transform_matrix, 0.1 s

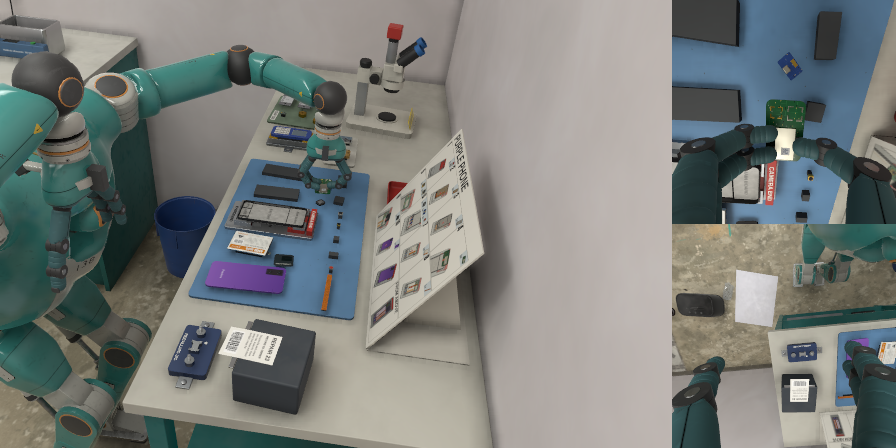R 308 -251 275, 0 0 -100, 0 100 0, 126, tips 0 -75 146, 12 74 147, -12 74 147. L 559 309 57, 1 1 -100, 100 8 1, 14, tips 0 17 129, 12 -14 131, -12 -14 131. Base. Camera 694 -777 782, -7 79 -60, 98 15 9
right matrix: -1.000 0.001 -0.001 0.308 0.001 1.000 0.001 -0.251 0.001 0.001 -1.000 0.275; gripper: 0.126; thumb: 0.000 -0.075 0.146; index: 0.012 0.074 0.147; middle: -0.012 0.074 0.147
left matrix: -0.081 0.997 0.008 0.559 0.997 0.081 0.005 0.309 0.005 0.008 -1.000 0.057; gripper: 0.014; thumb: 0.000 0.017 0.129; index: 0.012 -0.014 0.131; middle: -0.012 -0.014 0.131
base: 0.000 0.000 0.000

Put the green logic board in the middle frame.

right matrix: -1.000 0.001 0.000 0.308 0.001 1.000 0.001 -0.251 0.000 0.001 -1.000 0.275
left matrix: -0.062 0.998 0.018 0.539 0.998 0.062 0.000 0.259 -0.001 0.018 -1.000 0.057; gripper: 0.000; thumb: 0.000 0.013 0.127; index: 0.012 -0.010 0.129; middle: -0.012 -0.011 0.129
